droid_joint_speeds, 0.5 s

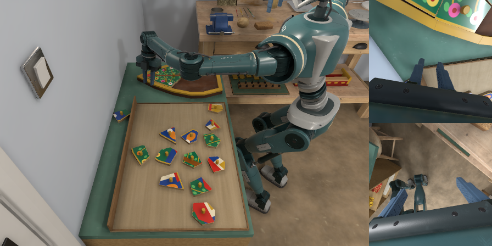R joints -13 122 31 114 -55 90 -144, 356 -323 290, 0 0 -100, 0 -100 0, 110. L joints 86 49 -87 62 -101 93 -59, 556 436 90, -4 17 -98, -95 -31 -1, 28. Torso joints 305. Base. Camera -256 1040 801, 49 -51 -71, -73 -69 0

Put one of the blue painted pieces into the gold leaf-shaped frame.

[0.00, 0.00, 0.00, 0.00, 0.00, 0.00, 0.00, 0.00, -0.03, 0.47, -0.02, 0.06, -0.09, -0.48, -1.97, 0.74, 0.000, 0.000, 0.000, 0.000]
